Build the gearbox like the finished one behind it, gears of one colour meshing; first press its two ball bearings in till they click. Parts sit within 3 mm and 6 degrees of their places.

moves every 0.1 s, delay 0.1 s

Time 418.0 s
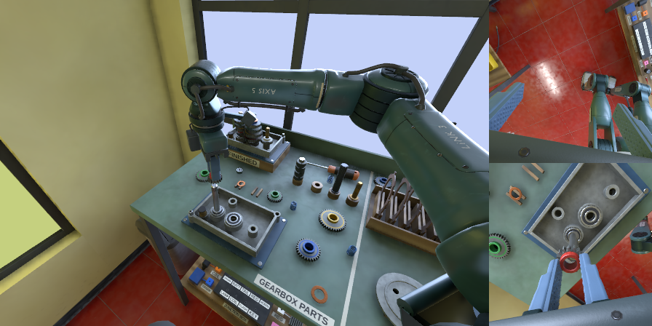C538 R482583347500600500536500407023e556529331 L389556267500600500594500534110e369529200 E480538

R499510498
R500511500
R500512501
R500518501
R500524500
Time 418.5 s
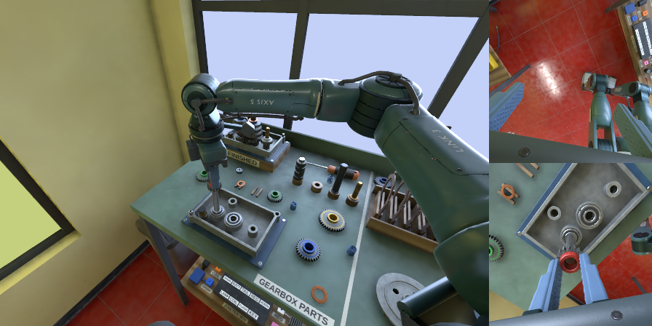C538 R482589346500600500536500407023e556532331 L389556267500600500594500534110e369529200 E480538

R500530500
R501532500
R500531500
R500528500
R500521501
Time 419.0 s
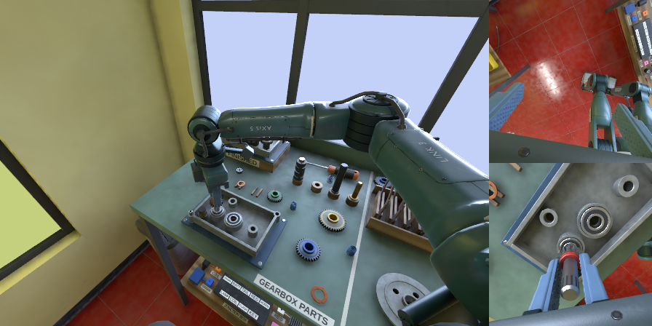C538 R482605346500600500536500407023e556539332 L389556267500600500594500534110e369529200 E480538

R500513500
R500505500
hold
hold
R500501500500500500511
hold
